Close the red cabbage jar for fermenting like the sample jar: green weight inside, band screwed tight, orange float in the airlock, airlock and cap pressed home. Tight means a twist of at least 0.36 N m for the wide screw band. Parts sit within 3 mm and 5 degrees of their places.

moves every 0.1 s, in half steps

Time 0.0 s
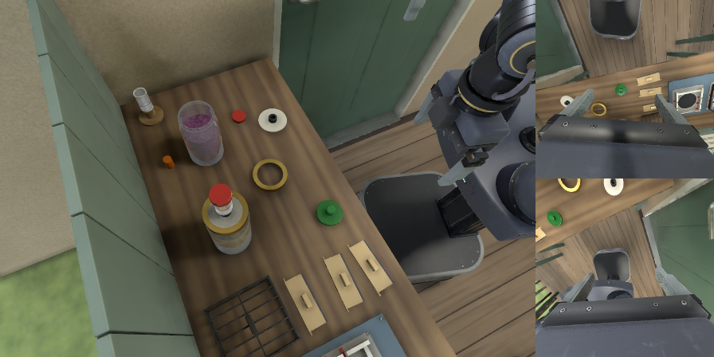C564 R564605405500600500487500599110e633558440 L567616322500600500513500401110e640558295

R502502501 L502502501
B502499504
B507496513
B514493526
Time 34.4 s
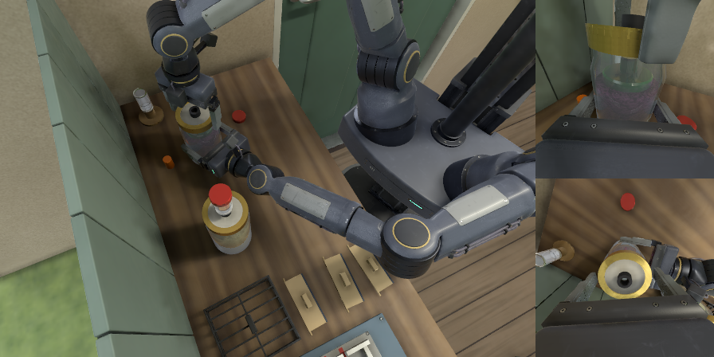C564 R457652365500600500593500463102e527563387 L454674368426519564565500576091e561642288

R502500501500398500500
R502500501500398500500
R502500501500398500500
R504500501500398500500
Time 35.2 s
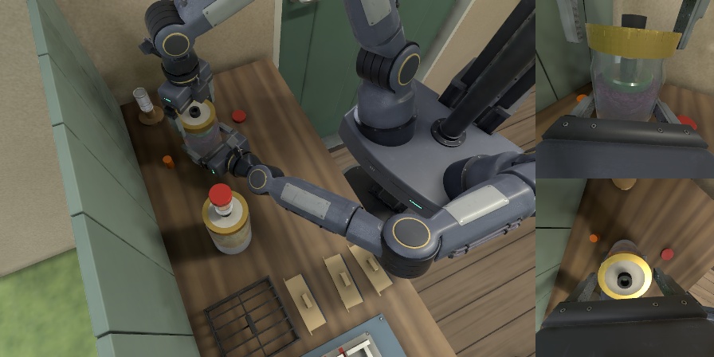C564 R457652365500600500542500591102e524564394 L454674368426519564565500576091e561642288

R502500499499410502500
R504500501500430500500
R504500501500454500460
R502502501500478500460
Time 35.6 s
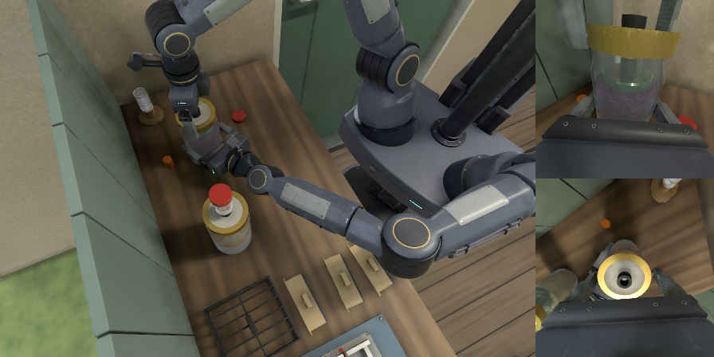C564 R458652365500600500498500600102e524565396 L454674368426519564565500576091e561642288

R502500499500494500460
hold
R504500501500500500460
R504500501500500500490
R504500501500502500490
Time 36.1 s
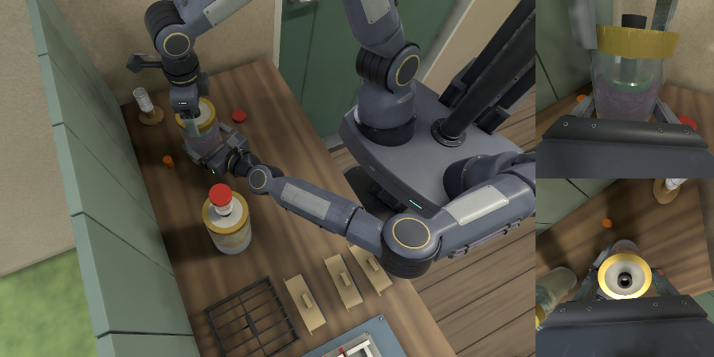C564 R457652365500600500497500600088e524565396 L454674368426519564565500576091e561642288

R502500501500518500490
R502500501500538500500
R502500501500568500500
R502500501500594500500
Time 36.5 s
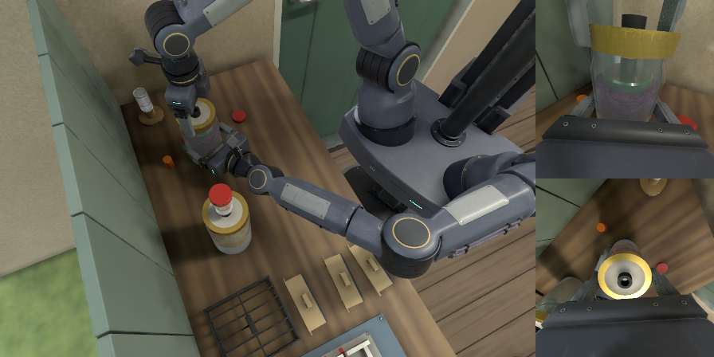C564 R457652365500600500516500599088e524565395 L454674368426519564565500576091e561642288

R502500501500608500500
R502500499500610500500
R502500499500614500500
R502500499500616500500
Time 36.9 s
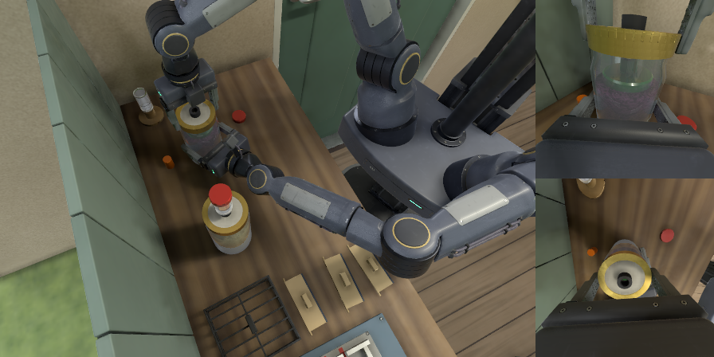C564 R457652365500600500581500558088e525564392 L454674368426519564565500576091e561642288

R502500499500616500500
R502500499500612500500
R502500499500598500500
R502500499500578500500
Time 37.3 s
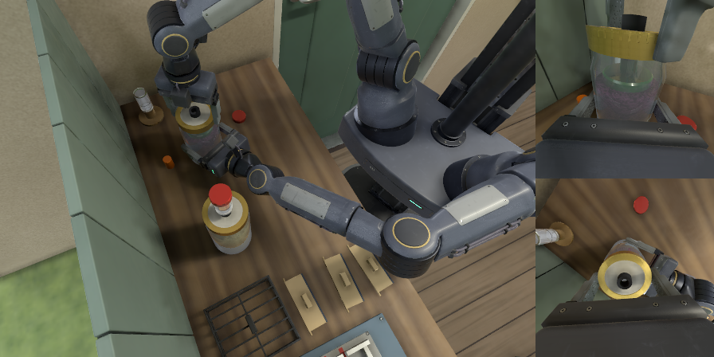C564 R458652365500600500596500471088e526563388 L454674368426519564565500576091e561642288

R502500499500554500500
R502500501500530500500
hold
R499500502500510500500
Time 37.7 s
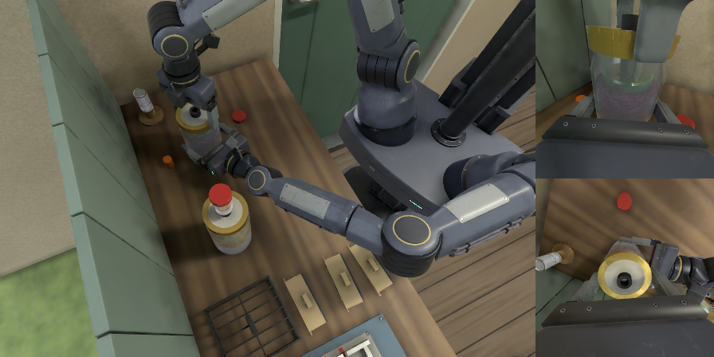C564 R458652365500600500586500450088e527563386 L454674368427519566567500574091e560640289

hold
hold
R501500502500506500514
hold
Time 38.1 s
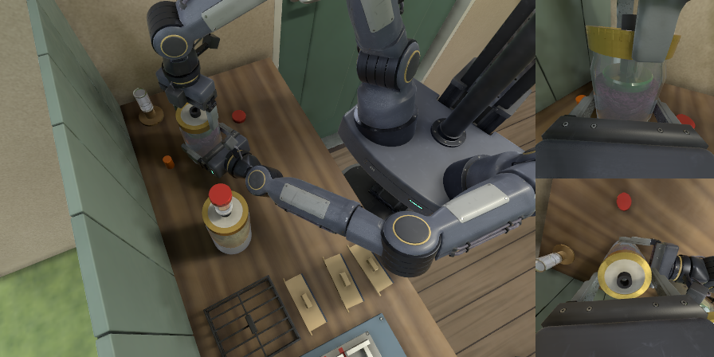C564 R458652365500600500586500449091e527563386 L454674368427519566567500574091e560640289

hold
hold
hold
hold
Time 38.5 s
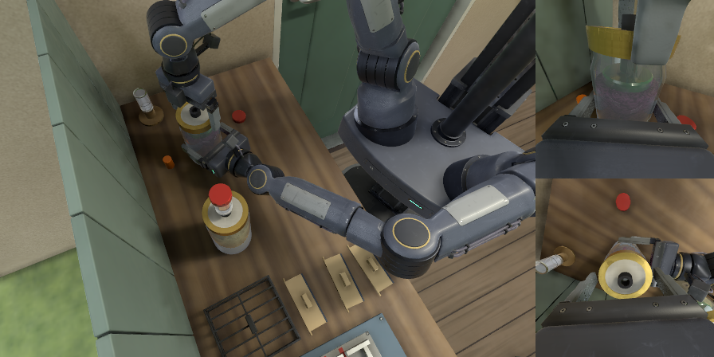C564 R457652365500600500585500447102e527563386 L454674368426519564565500576091e561642288

R502486499499496502500
R502466501499488502460
R499438504500476500460
R487420511500462500460
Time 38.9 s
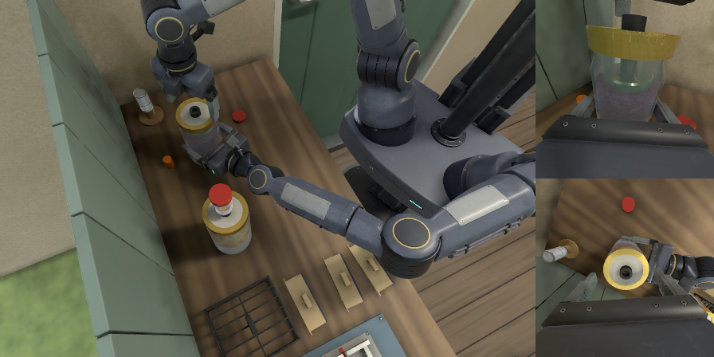C564 R457643366500600500591500458095e528562388 L454674368426519564565500576091e561642288

R461434529500442500500
R434464547500424500466
R421496558500416500500
R418514559500412500500
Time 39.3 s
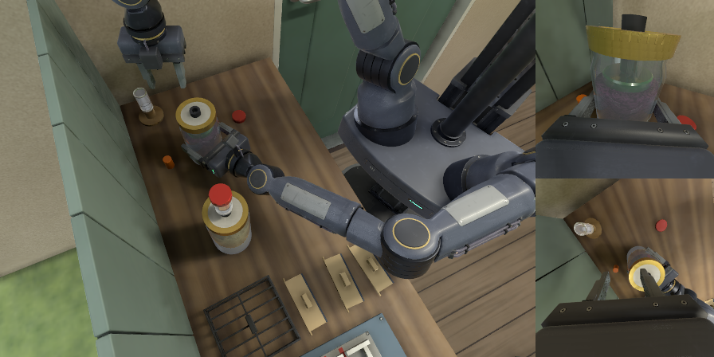C564 R444636374500600500600500504054e521567389 L454674368426519564565500576091e561642288

R423532556502412501500
R429548550501412502500
R436564547499412502500
R441574545499414502500
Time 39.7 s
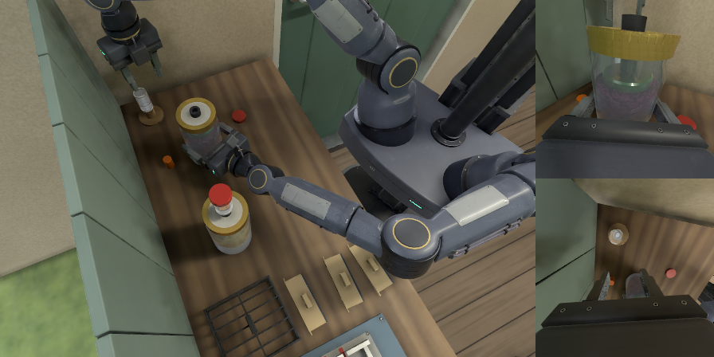C564 R427648387500600500571500570054e506579391 L454674368426519564565500576091e561642288

R444574541499418502500
R449568538499422502500
R461552529500442500500
R477534519502462501500
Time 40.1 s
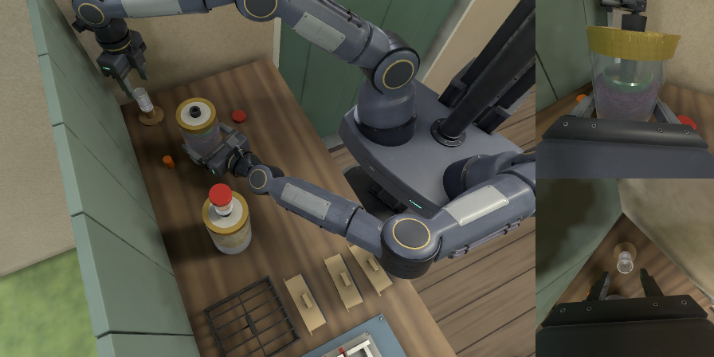C564 R416661394501600500530500595054e495594394 L454674368426519564565500576091e561642288

R490516508501480502500
hold
hold
hold
hold
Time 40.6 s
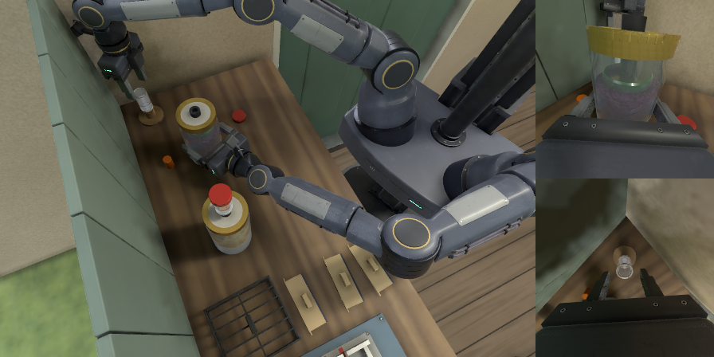C564 R415662394500600500524500597054e494596395 L454674368426519564565500576091e561642288

R502510501
R502524501
R504540499
R502546499
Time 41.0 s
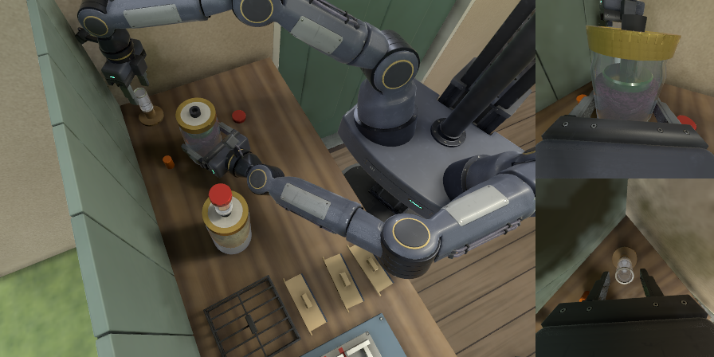C564 R416668394500600500524500597054e493597395 L454674368426519564565500576091e561642288

R502542501
R502530501
R504516499
hold
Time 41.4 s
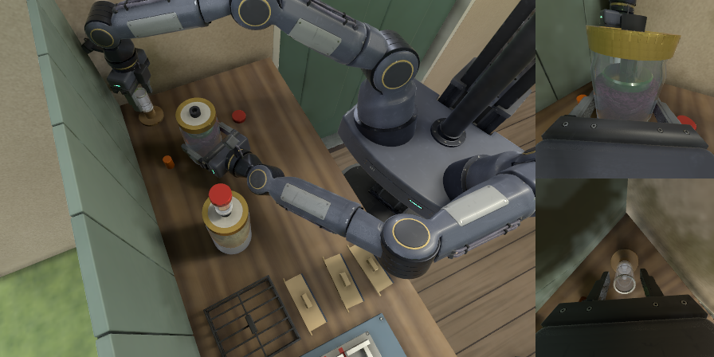C564 R415673394500600500524500597054e492598395 L454674368426519564565500576091e561642288

R502500501
R502500501500500500460
R502500501500500500460
R502500499500500500460
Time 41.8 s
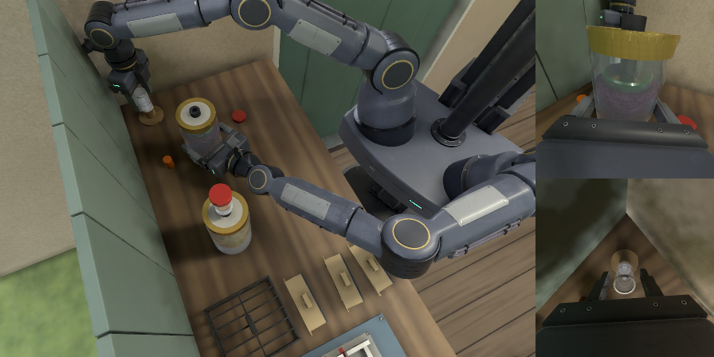C564 R415673394500600500524500597054e492599395 L454674368426519564565500576091e561642288

hold
hold
R502498501500500500460
R502500501500500500490
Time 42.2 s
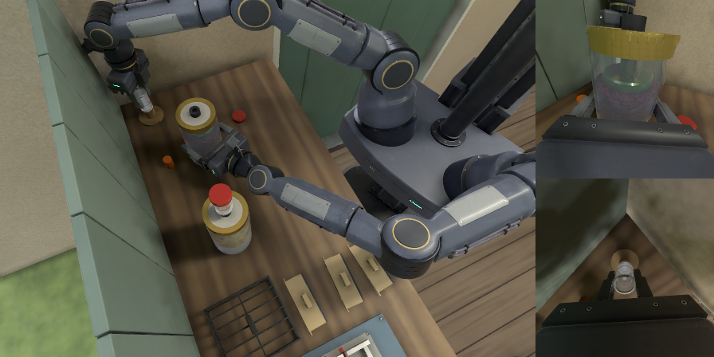C564 R415673394500600500524500597032e492599395 L454674368426519564565500576091e561642288

R504500501500500500490
R504500501500500500490
hold
hold
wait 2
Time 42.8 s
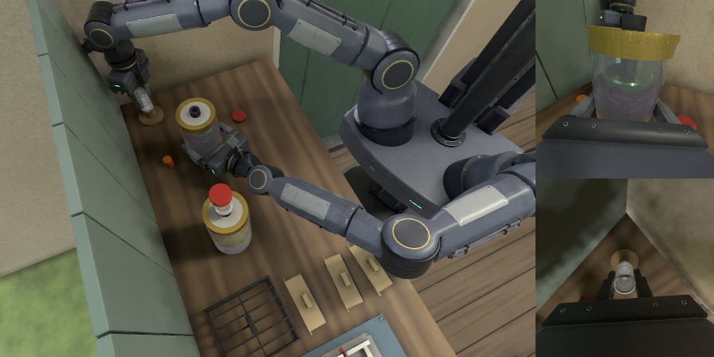C564 R415674394500600500524500597032e492599395 L454674368426519564565500576091e561642288

hold
R502484499
R504464499
R512434493
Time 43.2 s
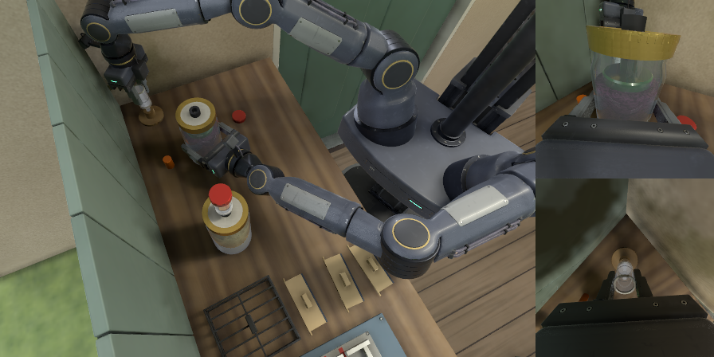C564 R416668394500600500524500597032e493598395 L454674368426519564565500576091e561642288

R524414486
R537408477
R547410469
R555410465
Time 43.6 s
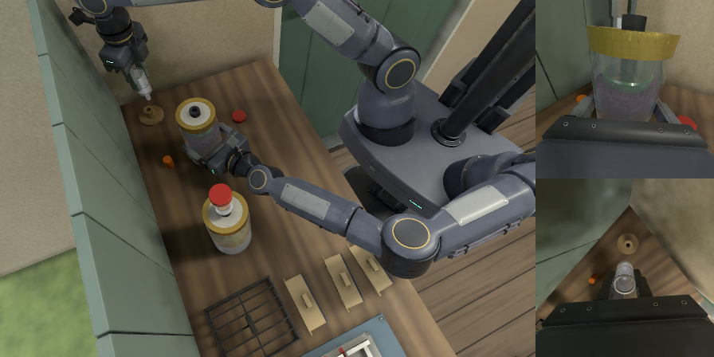C564 R423649388500600500524500597032e500586394 L454674368426519564565500576091e561642288

R559414464
R564418459
R567428456
R578438448
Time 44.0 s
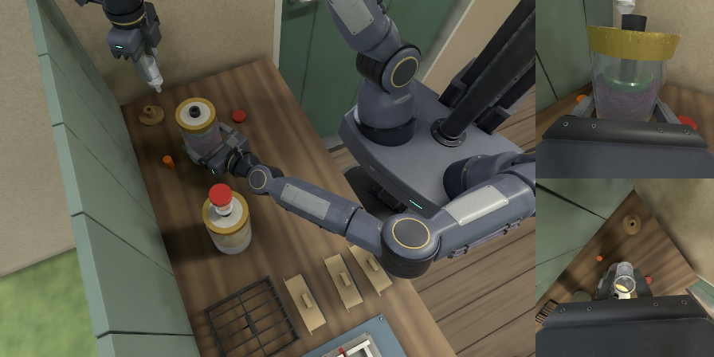C564 R435633381500600500524500597032e513573393 L454674368426519564565500576091e561642288

R583454445
R583470443
R581482445
R565492457
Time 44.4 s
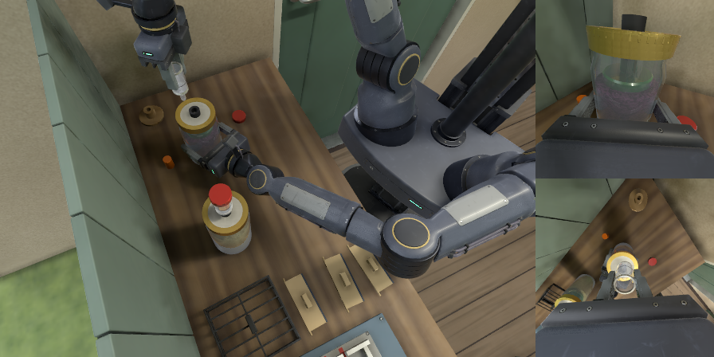C564 R454626367500600500524500597032e526563396 L454674368426519564565500576091e561642288

R542498472
R522500487
hold
hold
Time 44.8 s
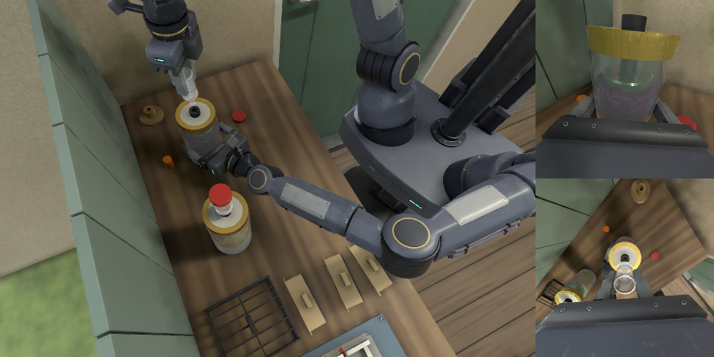C564 R458626365500600500524500597032e529562397 L454674368426519564565500576091e561642288

hold
R502514501
R501528502
R501540502
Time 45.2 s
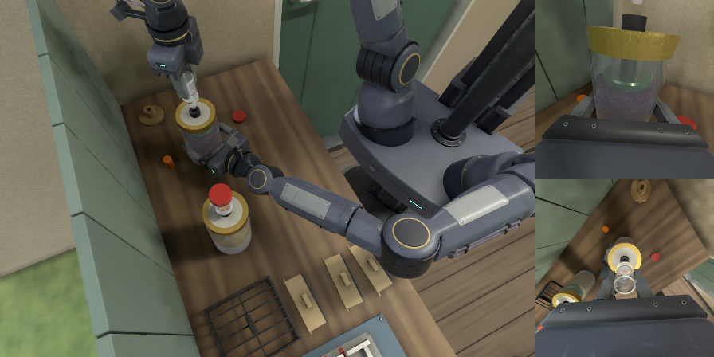C564 R458629365500600500524500597032e529562397 L454674368426519564565500576091e561642288

R502544501
R502538499
R502524501
R502512501
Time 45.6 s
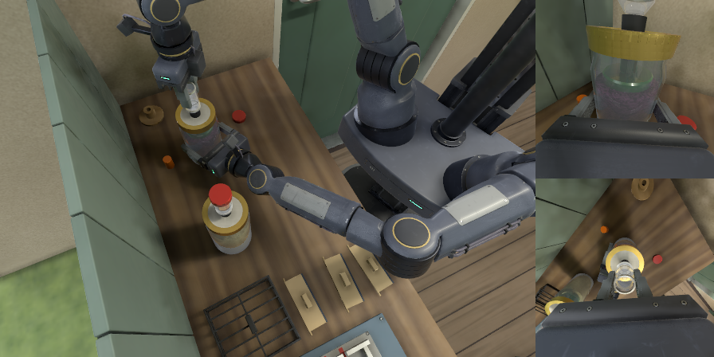C564 R457636365500600500524500597032e528563396 L454674368426519564565500576091e561642288

hold
hold
R504512501
R502518501
R502526501
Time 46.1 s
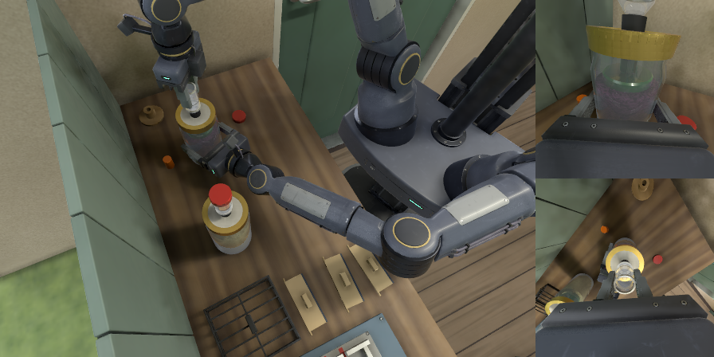C564 R457636365500600500524500597032e528562396 L454674368426519564565500576091e561642289

R502532501
R502532501
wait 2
R502522501
R502514501
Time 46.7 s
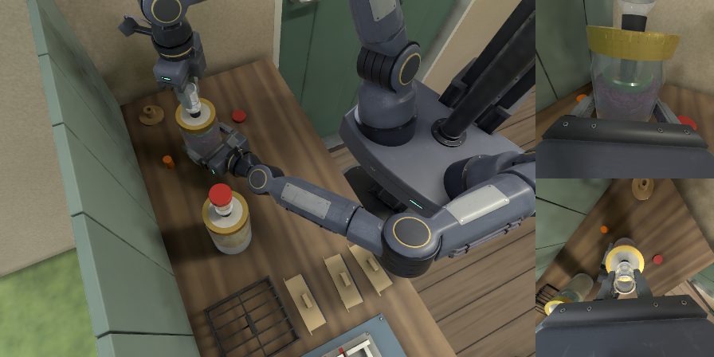C564 R458636365500600500524500597032e527563396 L454674368426519564565500576091e561642289

R502504501
R502496501
R502494501
hold
hold
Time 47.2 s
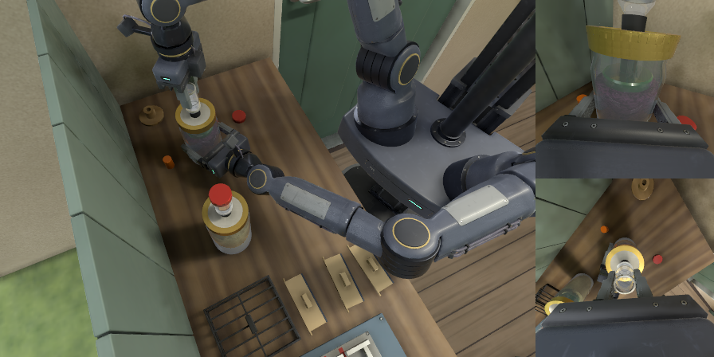C564 R457636365500600500524500597032e528563396 L454674368426519564565500576091e561642288

R504494501499500502516
hold
hold
hold
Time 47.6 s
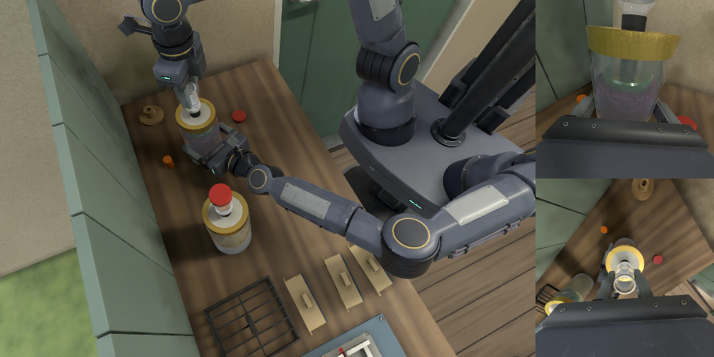C564 R457636365500600500524501597040e528562397 L454674368426519564565500576091e561642288

hold
hold
hold
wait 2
R502486501501490502500
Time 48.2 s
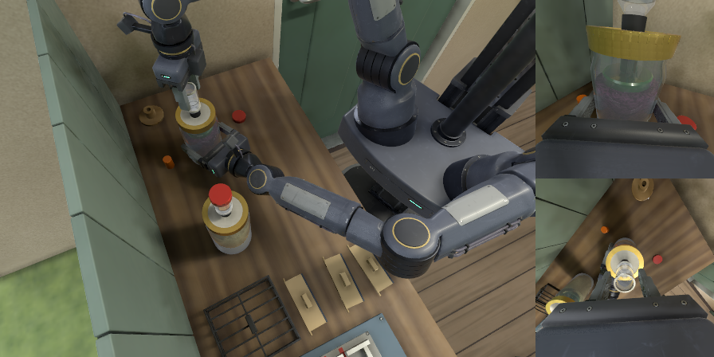C564 R457635365500600500524500597048e528562397 L454674368426519564565500576091e561642288

R500466500502474507494
R496440499501452513500
R493426496500434516500
R484438492497422520500
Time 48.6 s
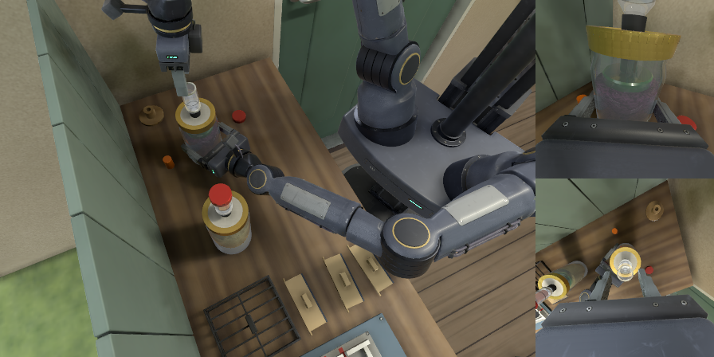C564 R456622365490599498485501599048e531561400 L454674368426519564565500576091e561642288

R472458487494416521500
R465476485491414520500
R463486482489412520500
R464496480485414517500
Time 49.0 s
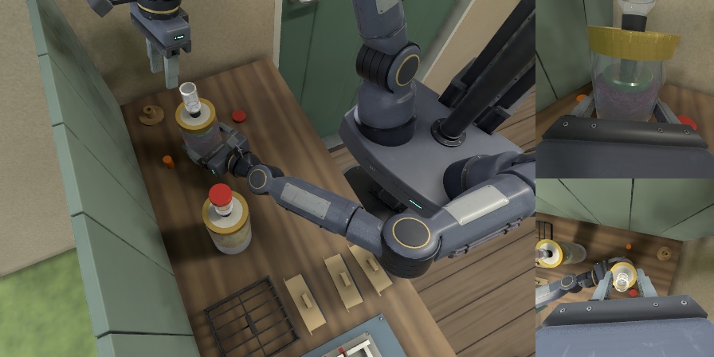C564 R449618362482597484435501576042e531561402 L454674368426519564565500576091e561642288

R464498480481412516500
R466500481480412513500
R468504479479414509500
R468510479478412505500
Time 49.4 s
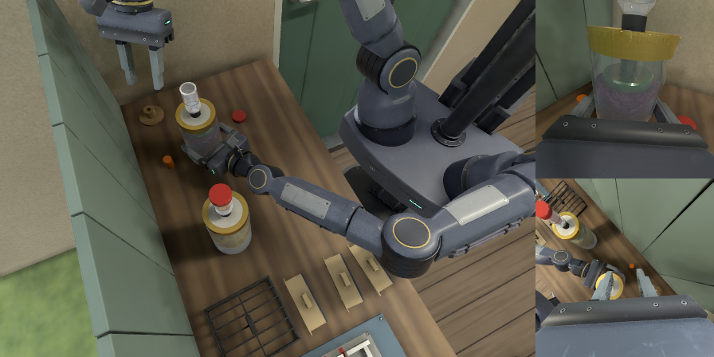C564 R440618357495591459401501514042e521567402 L454674368426519564565500576091e561642288

R472520482477414502500
R475544485478420498500
R482568489482432497500
R491590494490458497500
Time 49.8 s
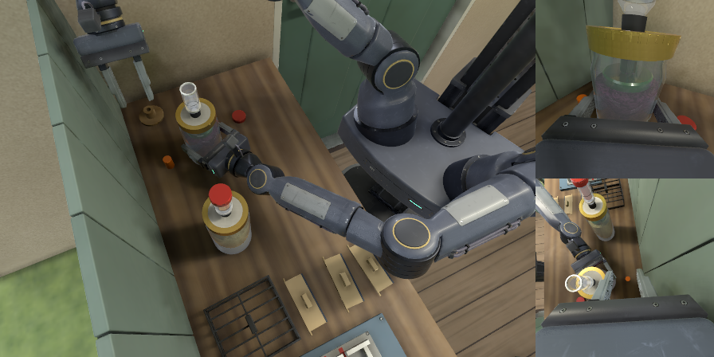C564 R435626354520585450407500464042e500586397 L454674368426519564565500576091e561642288

R499602498
R504606499
R504610501
R502610501499500502500
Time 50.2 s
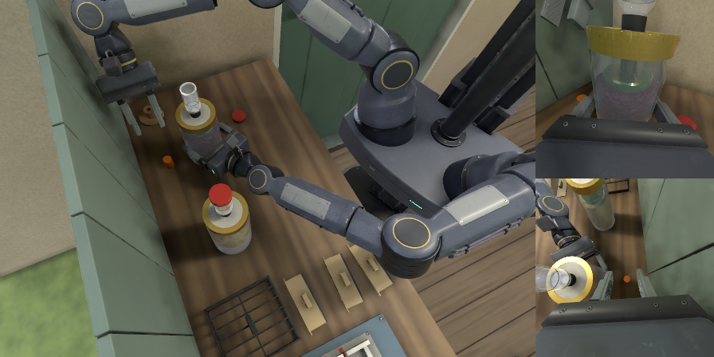C564 R434652354524584451410500457042e497591399 L454674368426519564565500576091e561642288

R502608501
R502608501
R502600501
R502576501
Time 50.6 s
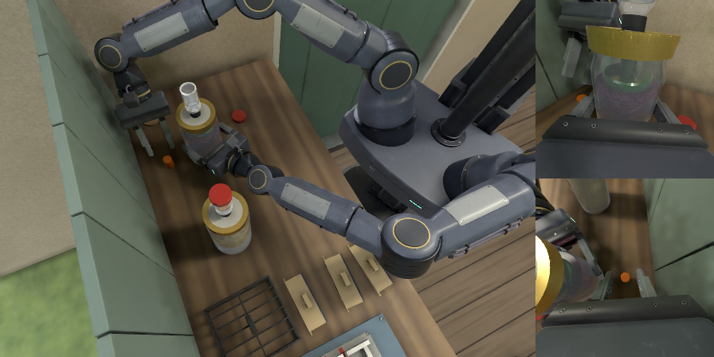C564 R434673354524584450410500457042e493598400 L454674368426519564565500576091e561642288

R504548501
R502522501
hold
hold
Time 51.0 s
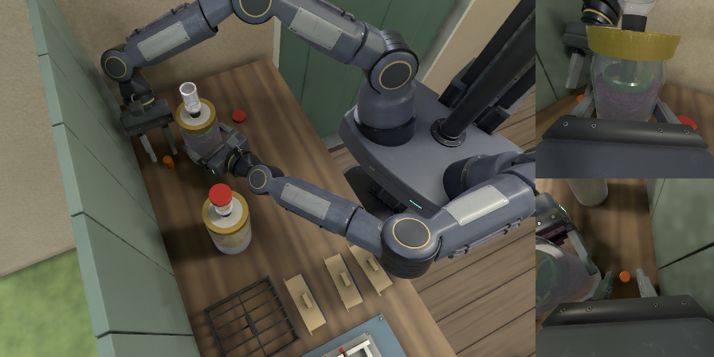C564 R434678354523584450410500457042e492600400 L454674368426519564565500576091e561642288

hold
hold
R504510501
R504522501
R504528501
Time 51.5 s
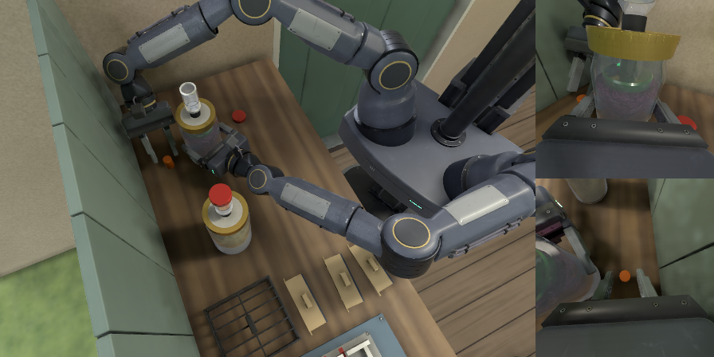C564 R434681354523584450410500457042e491601400 L454674368426519564565500576091e561642288

R502526499
R502516499
hold
hold
R502498501502500501475
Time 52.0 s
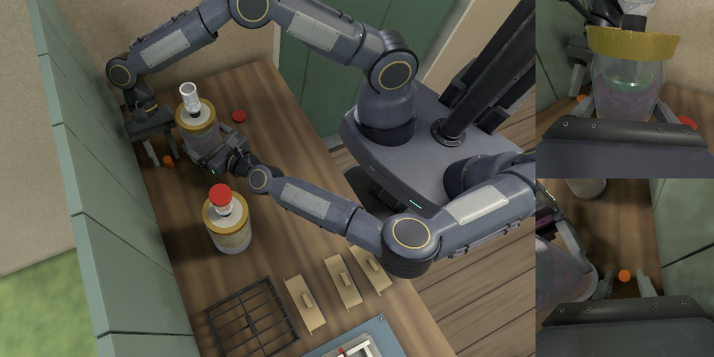C564 R434684354523584450410500457042e490603400 L454674368426519564565500576091e561642288

hold
R504500501500500500500
hold
R502500499
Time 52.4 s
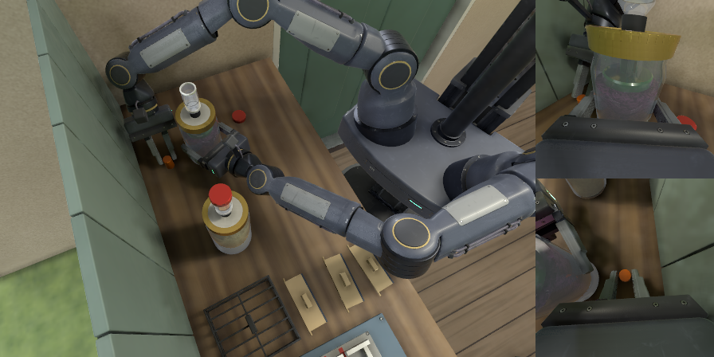C564 R435684354523584451410500457021e491603400 L454674368426519564565500576091e561642288

hold
hold
R502500501500500500495
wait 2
R504484501
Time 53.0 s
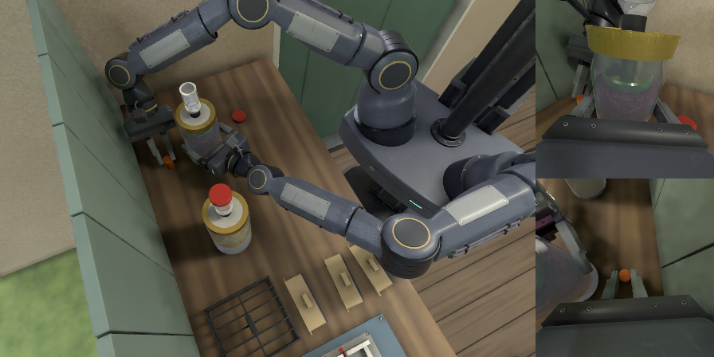C564 R434683354523584451410500457021e490603400 L454674368426519564565500576091e561642288

R504464501
R502436499
R502412499
R504398501
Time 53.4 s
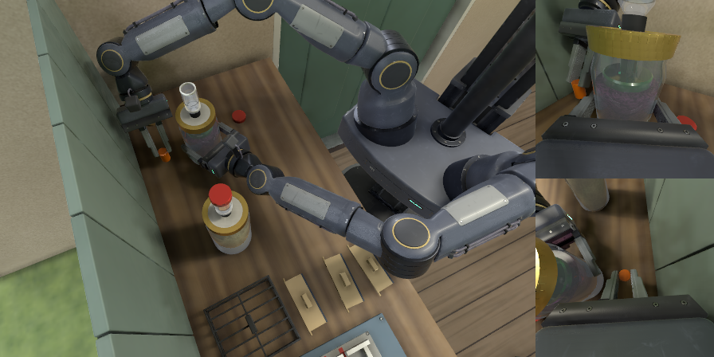C564 R434671353523584451409500457021e493597400 L454674368426519564565500576091e561642288

R504394501
R502392499
R502394499
R504394501
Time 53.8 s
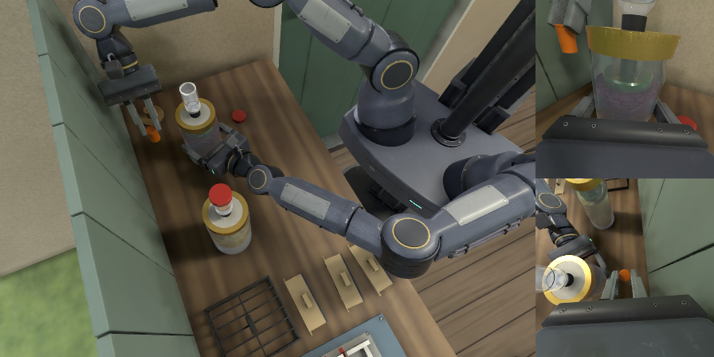C564 R434648354523584451409500458021e497591399 L454674368426519564565500576091e561642288

R508396502500504500500
R517398505500522500500
R529402508500540500500
R540422514499558502500
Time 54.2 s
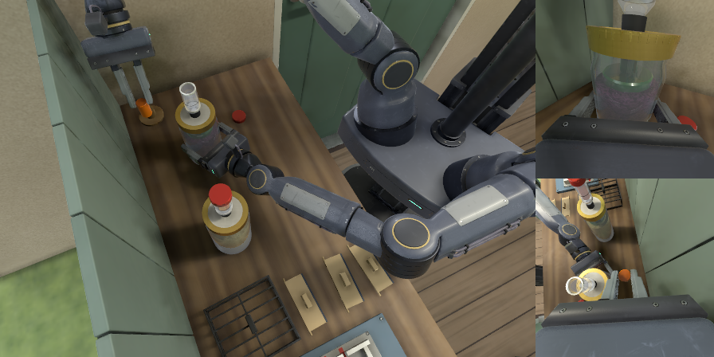C564 R437626355515584448404500472021e505581401 L454674368426519564565500576091e561642288

R547444518500574500500
R554464524498582499500
R557478527500586500500
R558490530500586500500
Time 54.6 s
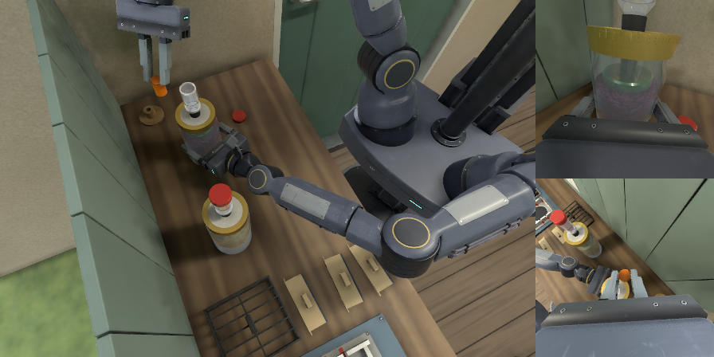C564 R448617359483584448405500530021e533562410 L454674368426519564565500576091e561642288

R555498527500582500500
R544500522500564500500
R531500514500544500500
R516502508501522498500
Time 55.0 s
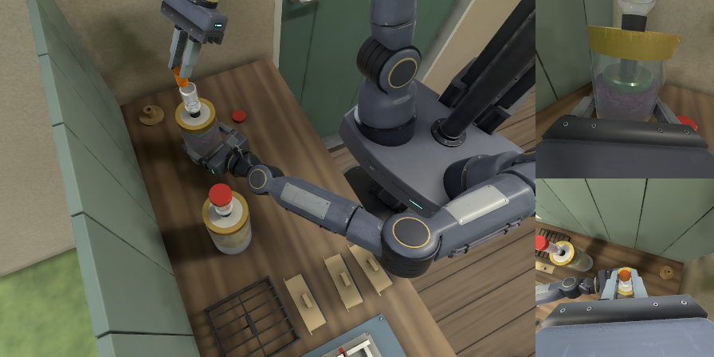C564 R456616364461583462429499571021e551557416 L454674368426519564565500576091e561642288

R507502504501508498500
hold
hold
R504510499
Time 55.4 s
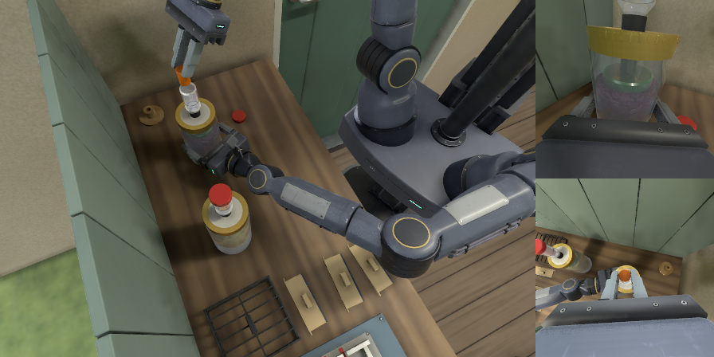C564 R457616365460584463432500573021e552557417 L454674368426519564565500576091e561642288

R504522499
R504538501
R504544501
R504536501
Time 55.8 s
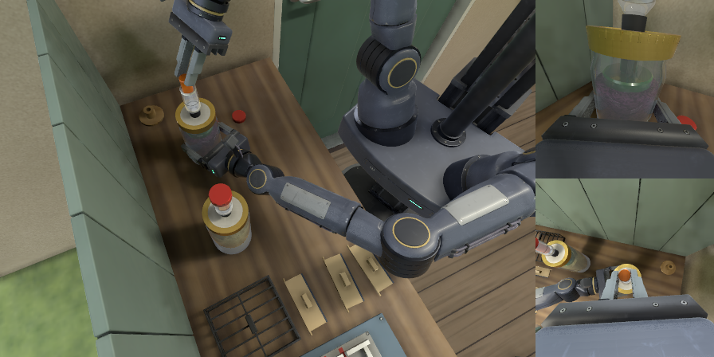C564 R457623365460584463432500573021e551557416 L454674368426519564565500576091e561642288

R502524501
R502512501
hold
R504500501
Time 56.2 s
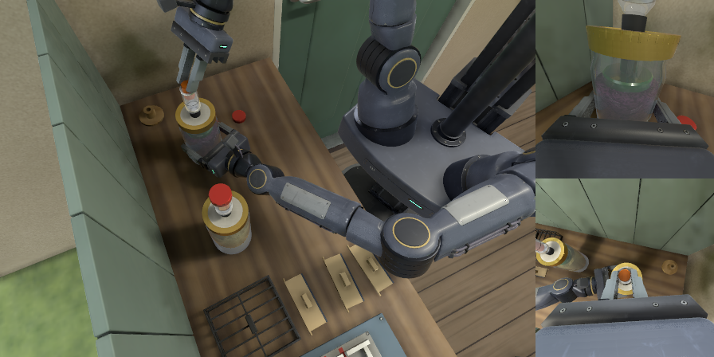C564 R457626365460584463432500573021e550557416 L454674368426519564565500576091e561642288

hold
R504500501500500500510
hold
hold
hold
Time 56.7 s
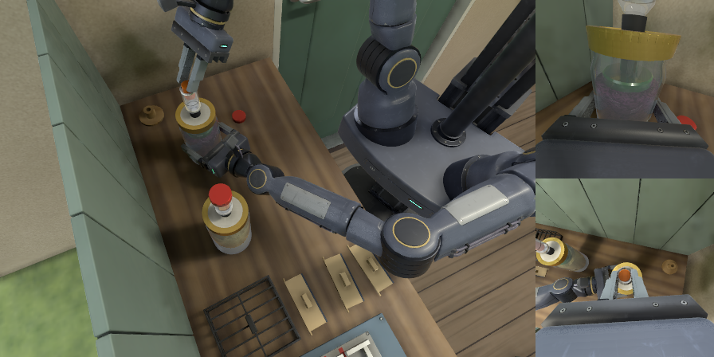C564 R457626365460584463432500573029e550557416 L454674368426519564565500576091e561642288

hold
hold
hold
hold
